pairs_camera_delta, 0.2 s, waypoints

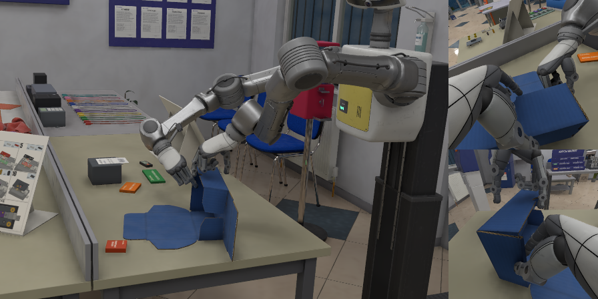R -99 114 1826, 56 77 30, 19 24 -95, 0, tips 17 40 133, 18 60 135, 7 49 67, -11 47 60. L -44 67 1723, -7 82 57, 96 -9 26, 58, tips 10 0 133, 16 -101 135, 7 -47 80, -11 -44 78. Base. Camera 667, 5 -97 -25

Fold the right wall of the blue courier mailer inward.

R: position x=+0 y=+1 z=+1 rotation rx=+0.1 ry=+0.2 rz=+0.1 thumb thumb_x=+4 thumb_y=+23 thumb_z=-10 index index_x=+4 index_y=-21 index_z=-10 middle middle_x=+0 middle_y=+0 middle_z=+0 ring ring_x=+0 ring_y=+0 ring_z=+0 | L: position x=+7 y=-13 z=-18 rotation rx=+0.1 ry=-0.1 rz=+0.6 grip=+1 thumb thumb_x=+0 thumb_y=+0 thumb_z=+0 index index_x=+0 index_y=+0 index_z=+0 middle middle_x=+0 middle_y=+0 middle_z=+0 ring ring_x=+0 ring_y=+0 ring_z=-6 | base forward=+0 left=+1 turn_left=+0.0
